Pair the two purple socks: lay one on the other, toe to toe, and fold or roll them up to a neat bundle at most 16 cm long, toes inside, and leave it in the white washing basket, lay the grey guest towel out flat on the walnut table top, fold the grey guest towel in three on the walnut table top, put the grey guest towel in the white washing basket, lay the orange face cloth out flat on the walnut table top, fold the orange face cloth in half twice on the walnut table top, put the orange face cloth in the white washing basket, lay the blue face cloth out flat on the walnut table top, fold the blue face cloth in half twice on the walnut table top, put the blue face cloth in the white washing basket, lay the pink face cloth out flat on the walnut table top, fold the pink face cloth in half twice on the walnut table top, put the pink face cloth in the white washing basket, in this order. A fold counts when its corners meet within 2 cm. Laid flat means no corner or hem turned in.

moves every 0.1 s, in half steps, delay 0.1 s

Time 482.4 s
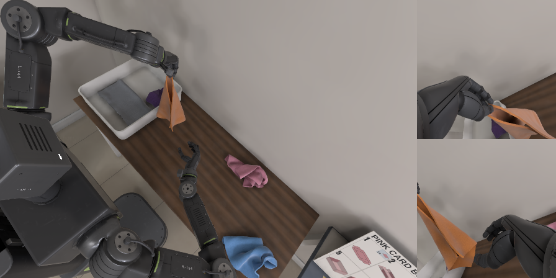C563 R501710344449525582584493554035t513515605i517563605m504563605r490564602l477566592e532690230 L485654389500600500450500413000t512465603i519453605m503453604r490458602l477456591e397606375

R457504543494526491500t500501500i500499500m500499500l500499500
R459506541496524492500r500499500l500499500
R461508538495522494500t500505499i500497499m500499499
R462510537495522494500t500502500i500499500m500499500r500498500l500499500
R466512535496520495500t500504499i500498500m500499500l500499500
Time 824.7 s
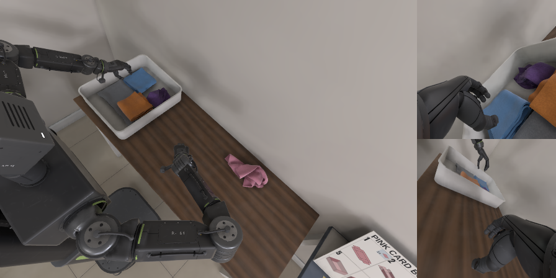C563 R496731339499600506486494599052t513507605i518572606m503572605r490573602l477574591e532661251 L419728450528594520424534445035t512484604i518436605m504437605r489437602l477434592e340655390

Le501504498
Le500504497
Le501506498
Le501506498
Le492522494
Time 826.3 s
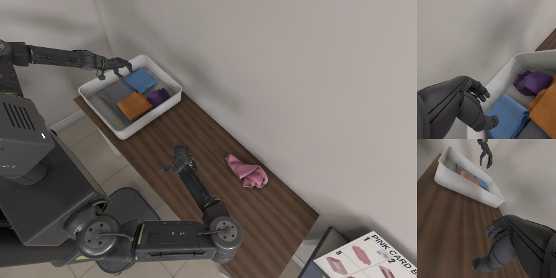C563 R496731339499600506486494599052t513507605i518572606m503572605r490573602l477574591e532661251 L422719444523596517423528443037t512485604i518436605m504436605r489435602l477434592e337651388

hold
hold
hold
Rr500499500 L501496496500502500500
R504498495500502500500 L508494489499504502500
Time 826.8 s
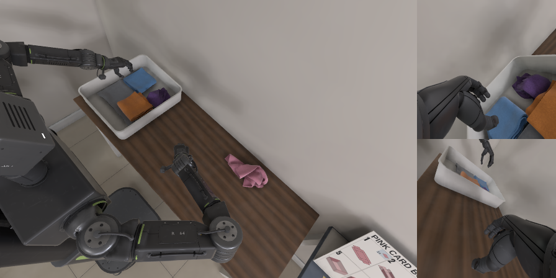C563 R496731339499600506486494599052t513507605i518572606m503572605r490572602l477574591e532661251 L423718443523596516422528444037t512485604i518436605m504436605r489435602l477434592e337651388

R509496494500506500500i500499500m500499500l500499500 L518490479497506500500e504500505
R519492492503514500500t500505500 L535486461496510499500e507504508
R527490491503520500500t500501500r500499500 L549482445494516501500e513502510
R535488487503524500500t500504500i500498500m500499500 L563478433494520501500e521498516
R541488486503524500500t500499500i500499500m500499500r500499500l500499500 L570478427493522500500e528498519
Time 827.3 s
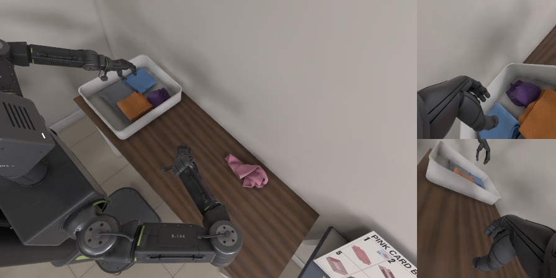C563 R500729337500600507496493600048t513510605i518571606m503571605r490571602l477573591e532661247 L431715435523597511417526450037t512485604i518436605m504436605r489435602l477434592e338651389

R546488482503524500500m500499500r500499500 L571482426493522500500e534496521
R546490479503524500500t500499500r500499500 L572486424493522500500e538500523
R547490478503526500500i500499500m500499500 L573488427493522502500
R550492477503526500500m500498500r500499500l500499500 L573490427493522502500
R551494476503524500500t500504500i500498500m500499500 L574492428494522501500
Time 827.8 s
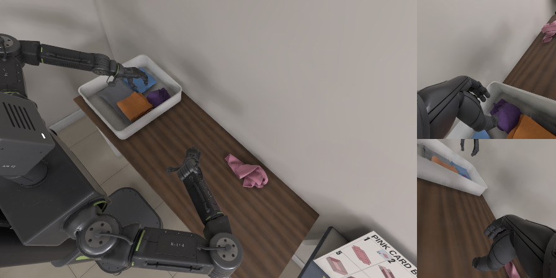C563 R512727333501600510517490598047t513510605i518569606m503569605r490570602l477571592e531661239 L449712417523597501409522465037t512485604i518436605m504436605r489435602l477434592e347651394

R552496474503524500500t500501500m500499500r500499500 L575496431494522501500
R555496474503524500500t500504500i500498500m500499500r500499500 L576496432496522502500
R556498472501524498500t500500499i500499500r500499500l500499500 L575500434498522503500
R560500470501524498500t500499500 L576502432499522502500e580488520
R561500469501524498500t500499500m500499500r500499500 L575506434499522502500e582488517
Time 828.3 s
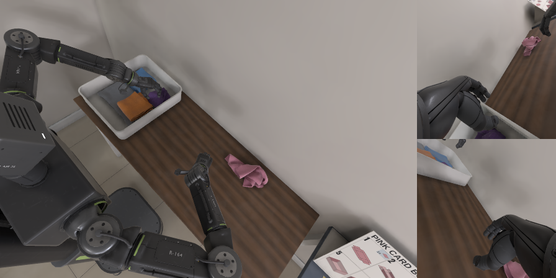C563 R525727327504599511535489593044t513511604i517567606m503568605r490569602l477570592e530661231 L466712402521598495404519480037t512485604i518436605m504436605r489435602l477434592e363649399

R565500467501522498500 L576508432499522502500e590488513
R568498463501522498500t500501500i500499500r500499500l500499500 L575512434498522503500e593494510
R570500460501522498500 L575516434498522503500e595498504
R571500459501522498500r500499500e490494470 L577520435499522502500e596504500
R575500457501522498500m500499500e491496473 L577524435499522502500e596508495
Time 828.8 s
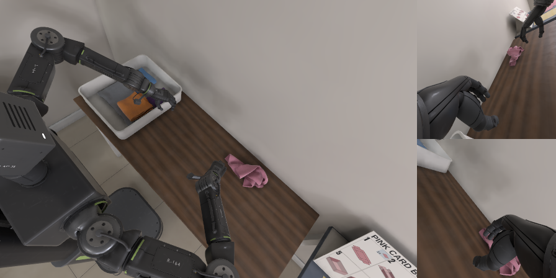C563 R539727320506599511549488586043t513512604i517567606m503567605r490568602l477569592e527661224 L482715389517598491402517495037t512485604i518436605m504436605r489435602l477434592e383647401

R577498455501522498500i500499500r500499500l500499500e491490476 L575524437499522502500e598508489
R581502453501524498500m500499500 L574530436500522503500e598512484
R582502452501524498500t500501500r500499500 L575532437502522501500e597520478
R582502452501522498500m500499500 L573534437502522501500e589530475
R578502454501520498500 L568532443500522500500e581538473
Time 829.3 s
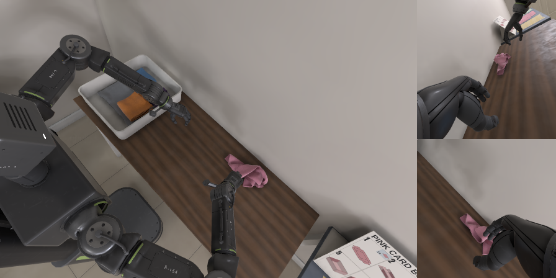C563 R559727309508599511564487576041t513513604i517566606m503566605r490567602l477568592e525659219 L501723374513598488402514514037t512485604i518436605m504436605r489435602l477434592e405651398

R562502461501516498500 L552528454500516500500
R543500473 L536520469500512500500
R522498484500506497500 L516510485
hold
hold
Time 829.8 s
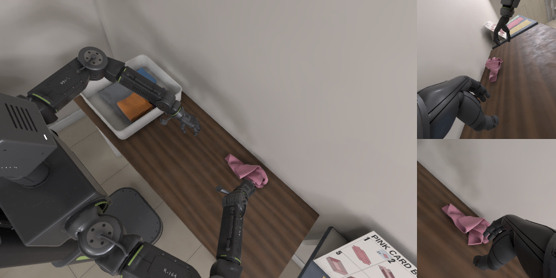C563 R567728304510599510569486571041t513513604i517566606m503566605r490567602l477568592e524659217 L508726369511599487403514521037t512485604i518436605m504436605r489435602l477434592e414656394

R497498500500500500500
hold
R497498500
hold
hold
R494498501 L494498501
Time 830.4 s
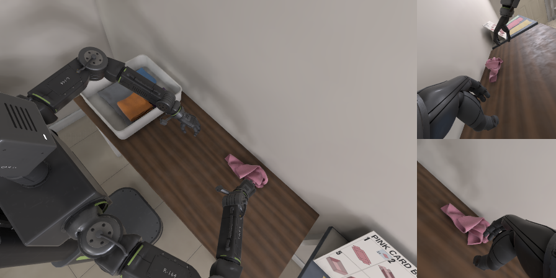C563 R567728304510599510569486571041t513513604i517566606m503566605r490567602l477568592e524659217 L508726369511598487403514521037t512485604i518436605m504436605r489435602l477434592e414656394

R493498502 L493500502
hold
hold
hold
R492502507502504497500
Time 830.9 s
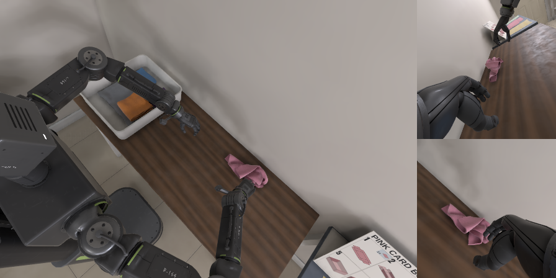C563 R567728305510599510569486571041t513513604i517566606m503566605r490567602l477568592e524659217 L507726369511598487403514521037t512485604i518436605m504436605r489435602l477434592e413656394

R486506515505510494500i500499500r500499500l500499500
R476512532510518487500t500505500i500497500m500499500
R468518546515524484500t500502500i500498500m500498500r500498500l500498500
R463522555518528479500t500504500i500497500
R467524557518532476500t500499500i500499500m500499500r500498500
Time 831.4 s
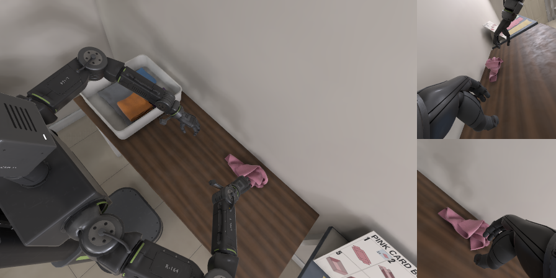C563 R562732313522596516577472558035t513516604i517563606m503564605r490565602l477566592e526664222 L507726369511598487403514521037t512485604i518436605m504436605r489435602l477434592e413656394

R472524554517532475500t500499500m500499500l500499500
R481526548515530476500t500499500
R491528541512528477500t500501500
R501530536511526478500t500501500i500499500r500499500l500499500e503546572
R506530532510526477500m500499500e500542573
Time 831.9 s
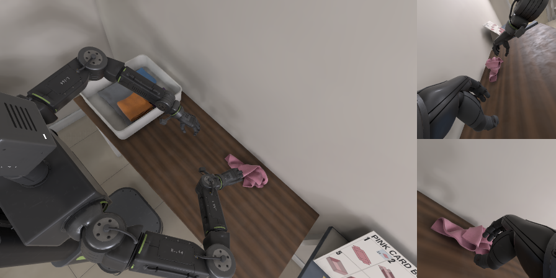C563 R560737322541589519581455538035t513516604i517563606m503563605r490563602l477565591e528675237 L507726369511598487403514521037t512485604i518436605m504436605r489435602l477434592e413656394

R509528532508526479500
R511530531506524479500t500501500
R514530531506524479500t500501500l500499500
R516530532504522481500
R515526529505518484500e470562553
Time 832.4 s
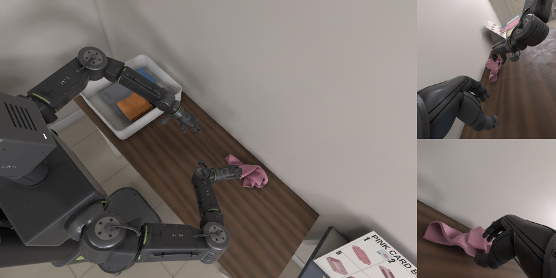C563 R564744330557581515578441520033t513517604i517562606m503562605r490563602l477564591e526685252 L507726369511598487403514521037t512485604i518436605m504436605r489435602l477434592e413656394

R513522522502514487500e466560535
R510516513502510491500e472548521
hold
hold
hold
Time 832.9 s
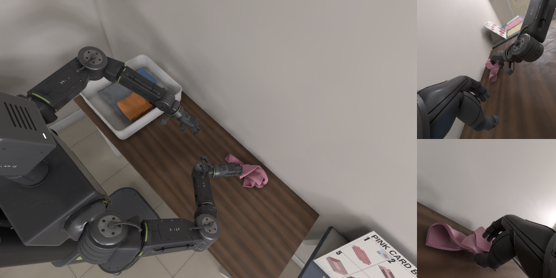C563 R566747333563577512576436513033t513517604i517562606m503562605r490563602l477564591e521693257 L507726369511598487403514521037t512485604i518436605m504436605r489435602l477434592e413656394

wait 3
R498498499
hold
hold
R495500494500498500500
R492498487500492500500e500504477
R490498480500482500500e500504457
R491498473500474500500
R497498470501466498500
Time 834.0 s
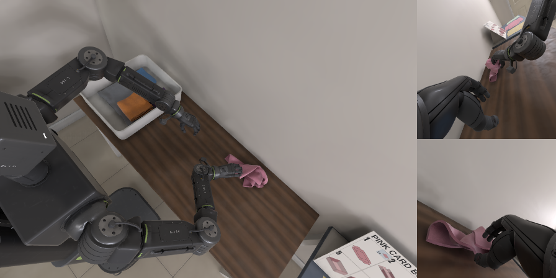C563 R565747331562577516575436518033t513517604i517562606m503562605r490563602l477564591e522693250 L507726369511598487403514521037t512485604i518436605m504436605r489435602l477434592e413656394

R506500469501464498500
R509500474500468500500
R509500482500476500500
R506498489500486500500
hold
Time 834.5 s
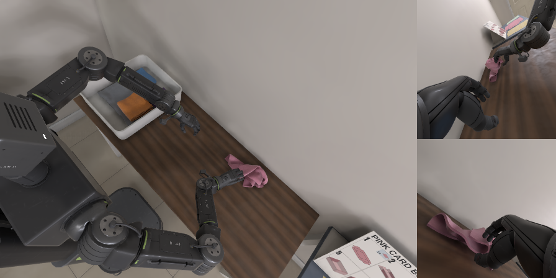C563 R567748326557577529568436535033t513517604i517562606m503562605r490563602l477564591e523689240 L507726369511598487403514521037t512485604i518436605m504436605r489435602l477434592e413656394

hold
hold
R500498503
R504496505
R508496509
R512496511
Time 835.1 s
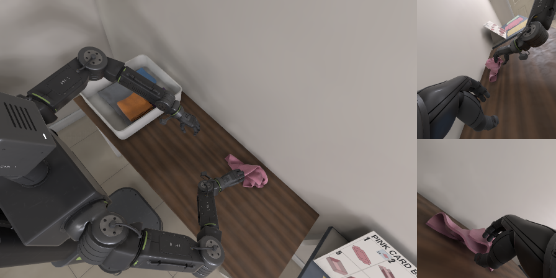C563 R568747326557577530568436536033t513517604i517562606m503562605r490563602l477564591e523689240 L507726369511598487403514521037t512485604i518436605m504436605r489435602l477434592e413656394

R513498512
R515498514
R515498514
R512498514t500501500i500499500r500499500
R511498516m500499500
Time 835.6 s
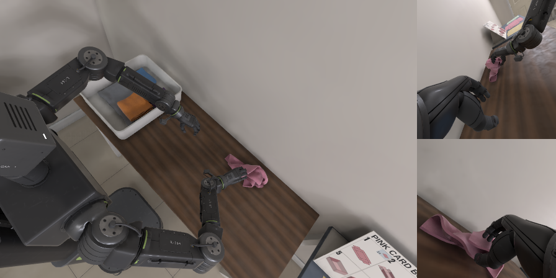C563 R572747329557577530568436536033t513517604i517562606m503562605r490563602l477564591e523689243 L507726369511598487403514521037t512485604i518436605m504436605r489435602l477434592e413656394

R509498514500502500500t500502500i500498500m500498500r500498500l500498500
R509498514500504500500t500505499i500496499r500493500l500493500
R506498512500506500500t500511498i500493499m500497500
R503498510500506500500t501515496i500492498m500496499l500495500
R499498504500506500500t501512497i500493499m500496499r500497500l500497500
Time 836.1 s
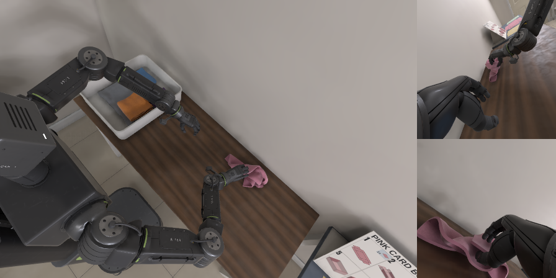C563 R574748332557577529569436534020t513525603i517555605m503559605r490556602l477557592e523690247 L507726369511598487403514521037t512485604i518436605m504436605r489435602l477434592e413656394

R495498504500508500500t501508498i500495499m500496499r500497500l500497500
R492498504500508500500r500497500l500497500
R491500506500508500500t500503500i500497500m500497500r500497500l500497500e500502520
R491500506498508499500t500503500r500497500
R494500505t500504499i500496499m500497500r500497500l500497500
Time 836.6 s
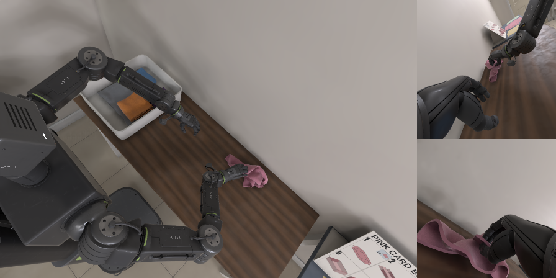C563 R573748333559577526571436530005t514535601i517550604m503554604r490552602l476553592e523691250 L507726369511598487403514521037t512485604i518436605m504436605r489435602l477434592e413656394

R492500504t500505499i500495499m500497500r500497500
R494500501500502500500r500497500l501497500
R493500500t500505498i500494498m500497499
R494500498t500506498i500493498r500498500l500498500
R494500498
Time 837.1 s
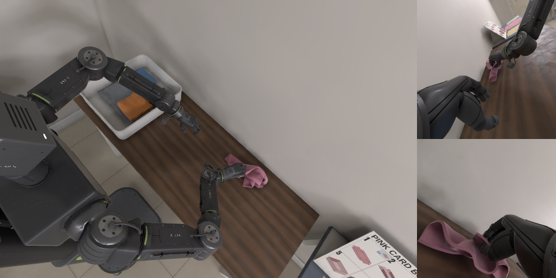C563 R572748334559577524571436529002t514535602i518549605m503550604r490547602l477549592e522692251 L507726369511598487403514521037t512485604i518436605m504436605r489435602l477434592e413656394

R494500498m500498500l500499500
R494500498t500507498r500498500l500499500
Ri499493498m500498500l500499500
Rm500497499l500499500
Rt500508497i499492497r500498500l500498500
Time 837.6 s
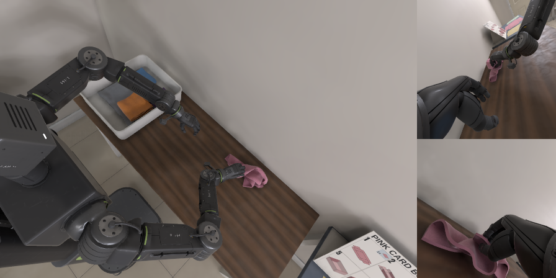C563 R571749334559577524571436529001t514535602i517549605m503549604r490545603l477546592e522692251 L507726369511598487403514521037t512485604i518436605m504436605r489435602l477434592e413656394

Ri500491497m500497499
R498496499
hold
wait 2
R498492499
R498486499500500503500
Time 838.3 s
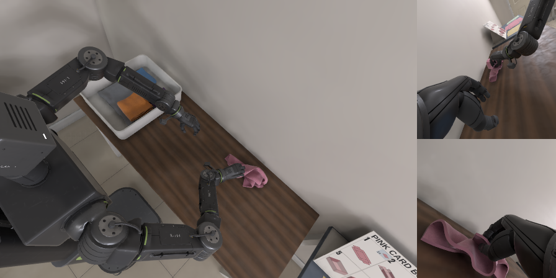C563 R571748334559577524571436529001t515535603i518549605m503549604r490544603l477546592e522692250 L507726369511598487403514521037t512485604i518436605m504436605r489435602l477434592e413656394

R497474498498500506500
R494466498496500509500
R495458496494500511500
R497458498497500510500t499509497
R497464498498500509500
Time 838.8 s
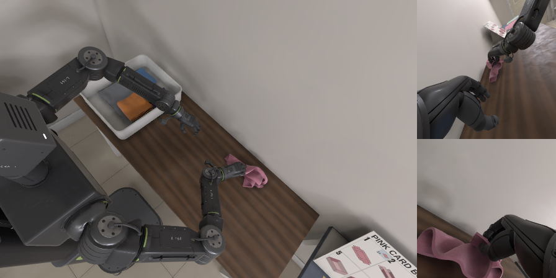C563 R571741333554581522576442530001t515535603i518549605m503549605r490544603l477546592e525687247 L507726369511598487403514521037t512485604i518436605m504436605r489435602l477434592e413656394

R497474498498500506500
Ri499491497m500497499
Rr500499500l500499500
hold
Rt500510496
Rm500497499
R497496500
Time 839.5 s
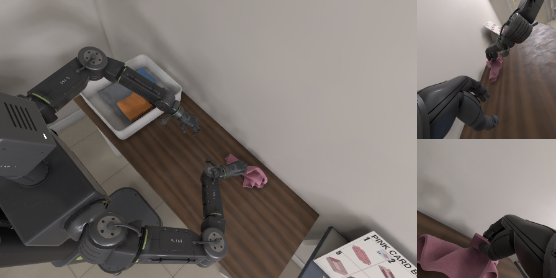C563 R571738333552583521577444531001t515535603i518549606m503549605r490543603l477545592e525686246 L507726369511598487403514521037t512485604i518436605m504436605r489435602l477434592e413656394

R496490499498500503500
R496478499497502508500i499490497
R494460495495504514500
R489444494493506520500m501496499e515462494
R486432495492506524500t500511496r500499500l500499500e516456495
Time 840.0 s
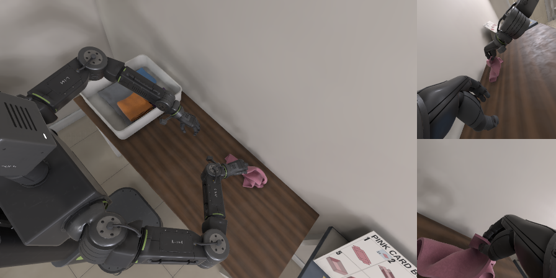C563 R570733332546587518581450531001t514534603i517548606m503548605r490543603l477545592e527682245 L507726369511598487403514521037t512485604i518436605m504436605r489435602l477434592e413656394

R484428495492508524500e515456496
R482426497493506522500i500490496
R481426496492506521500
R481426496494504521500t500512495
R480428497497502520500
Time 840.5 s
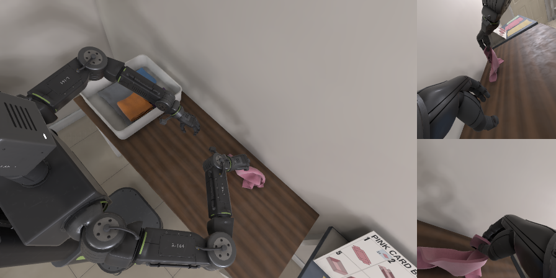C563 R565716331530595511590468529001t515534604i518548606m504548605r490542603l476544592e530673243 L507726369511598487403514521037t512485604i518436605m504436605r489435602l477434592e413656394

R480428497503502520500m500496498
R478428499506500519500
R477430498508500519500e506466489
R478436499510498517500e506462489
R481448498509500514500e504466491
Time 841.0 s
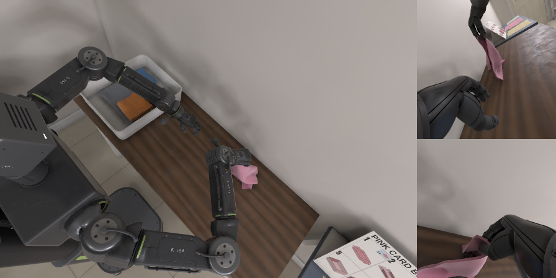C563 R561701331516597516594480528001t515534604i518548606m504547605r490542603l476544592e531666241 L507726369511598487403514521037t512485604i518436605m504436605r489435602l477434592e413656394

R486464499507500510500e502478497
R491480498e502486501
R496490499
hold
hold
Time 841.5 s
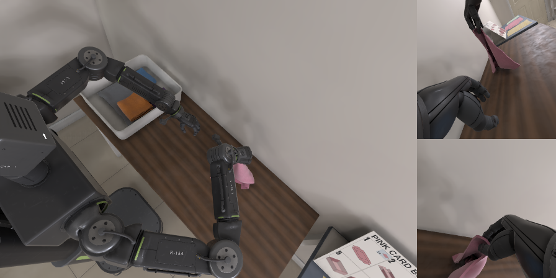C563 R560698331513598518595483527001t515534604i518548606m504547605r490542603l476544592e531662240 L507726369511598487403514521037t512485604i518436605m504436605r489435602l477434592e413656394

R497498500
hold
hold
hold
hold
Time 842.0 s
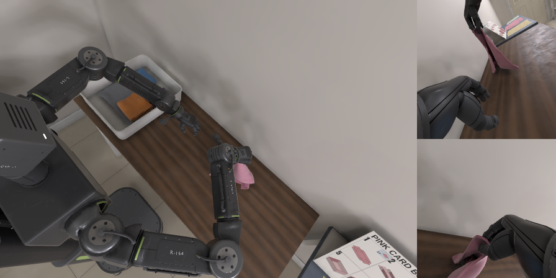C563 R560698331513598518595483527001t515534604i518548606m504547605r490542603l476544592e531662240 L507726369511598487403514521037t512485604i518436605m504436605r489435602l477434592e413656394

hold
hold
hold
hold
hold
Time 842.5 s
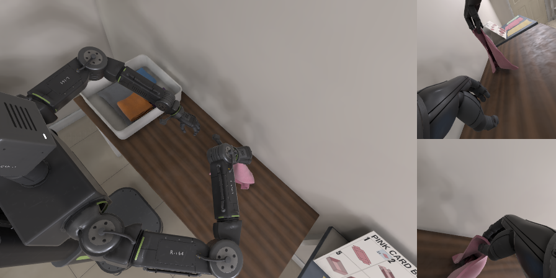C563 R560698331513598518595483527001t515534604i518548606m504547605r490542603l476544592e531663240 L507726369511598487403514521037t512485604i518436605m504436605r489435602l477434592e413656394

hold
hold
hold
L495498494497496500500
L491498488496490502500
L490500477492480504500e507482498
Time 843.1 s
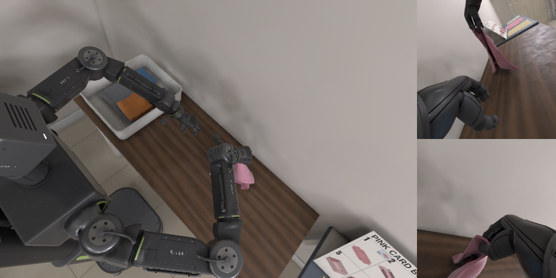C563 R560698331513598518595483527001t515534604i518548606m504547605r490542603l476544592e531663240 L507727368511598486403514518037t512485604i518436605m504436605r489435602l477434592e413655394

Re500502503 L489500469486470505500e500496500
L487504460484464505500
L487504458482462504500
L489506459480460503500
L491508458480460500500
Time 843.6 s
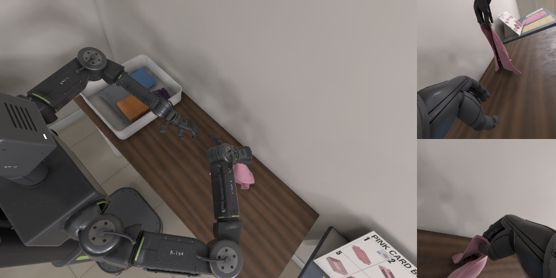C563 R560698331513598518595483527001t515534604i518548606m504547605r490542603l476544592e531663240 L505728359513596476401510488037t512485604i518436605m504436605r489435602l477434592e411660395

L496508459480458500500
L497510460481460498500
L501510463481460498500
L503512462481460496500
L508512463479460494500e508556479
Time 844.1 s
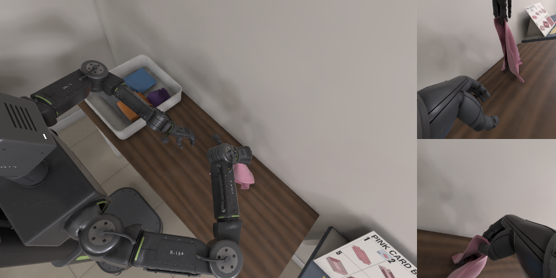C563 R560698331513598518595483527001t515534604i518548606m504547605r490542603l476544592e531663240 L506730351523592468410507457037t512485604i518436605m504436605r489435602l477434592e410674393

L509512464480460493500
L513512467480460493500
L514514468482460491500
L517516468483460490500
L518516466483462490500
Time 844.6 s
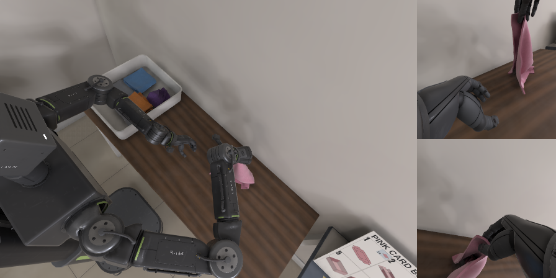C563 R560698331513598518595483527001t515534604i518548606m504547605r490542603l476544592e531663240 L510733343539585464428504431037t512485604i518436605m504436605r489435602l477434592e413687386

L522518464482462487500
L525522461482462487500e525556444
L527524461484460485500e528554436
L529524459486460485500e530550430
L531526459488460483500e531550423
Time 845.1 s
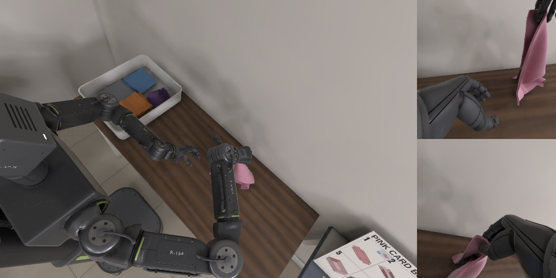C563 R560698331513598518595483527001t515534604i518548606m504547605r490542603l476544592e531663240 L517738335557576468452500412037t512485604i518436605m504436605r489435602l477433592e418700373

L534528458488460483500e533546417
L535528457489462482500e534540415
L534526458490464483500
L528520466494472485500
L518514476496480489500
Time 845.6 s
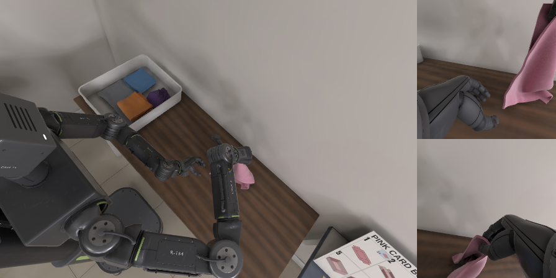C563 R560698331513598518595483527001t515534604i518548606m504547605r490542603l476544592e531663240 L525743327573566480476497403037t512485604i518436605m504436605r489435602l477433592e425708355

hold
hold
hold
hold
hold
hold
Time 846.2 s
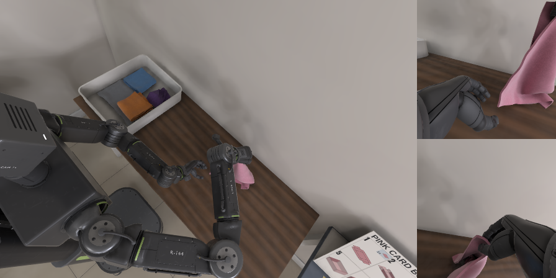C563 R560698331513598518595483527001t515534604i518548606m504547605r490542603l476544592e531663240 L526744326574564482479497402037t512485604i518436605m504436605r489435602l477433592e426709352

hold
L500498500
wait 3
L502500501
L506502502
L516504505
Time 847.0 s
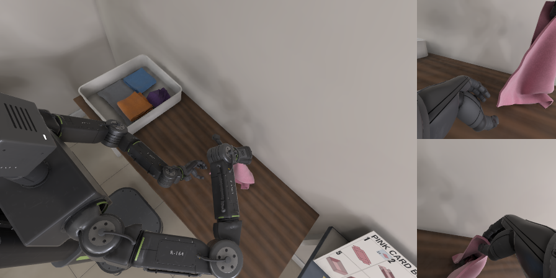C563 R560698331513598518595483527001t515534604i518548606m504547605r490542603l476544592e531663240 L527744326574564482479497402037t512485604i518436605m504436605r489435602l477433592e427709352

L524508505
L528510506
L529510505r500501500l500501500
L526508505i500501500
L524508505i499500500
